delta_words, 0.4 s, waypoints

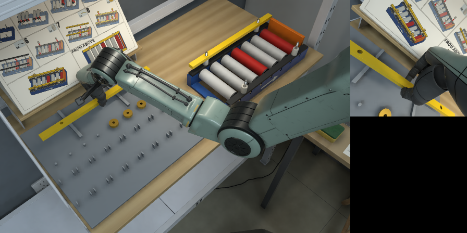R -240 780 663, 6 100 6, -66 -1 75, 4, tips 19 40 148, 21 74 150, 8 52 81, -14 49 72. Base. Camera 855, -1 80 61, 100 1 0

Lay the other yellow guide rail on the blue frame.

R right 87 up 42 away 20 tipaway 0 close 4t501508498i501494498m500501496r500502496 B500500500
